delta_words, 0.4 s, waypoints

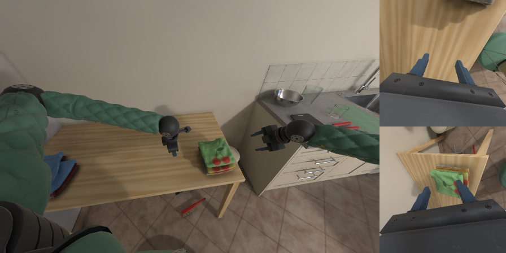R 340 510 459, -33 82 47, 20 55 -81, 64. L -87 554 457, -1 97 26, 20 26 -95, 65. Base. Camera 1554, 0 66 75, 100 0 0

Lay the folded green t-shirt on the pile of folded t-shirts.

R right 20 up 18 away 19 tipnear 4 tipright 1 open 3 L left 63 up 9 away 39 tipnear 6 tipright 1 open 4 B500500500
